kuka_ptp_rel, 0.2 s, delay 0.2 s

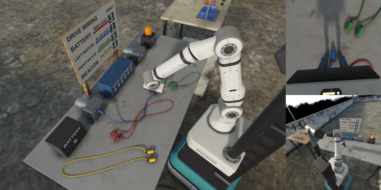R joints -33 15 120 -31 55 123, 454 140 19, 15 -41 -90, -94 -35 1, 30. Torso joints 311. Base. Camera 13 724 852, 44 -47 -77, -74 -68 -1

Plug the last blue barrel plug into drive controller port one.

PTP_REL {A1 0.01, A2 -0.03, A3 -0.02, A4 0.03, A5 0.06, A6 -0.03}
GRIP(0.3)
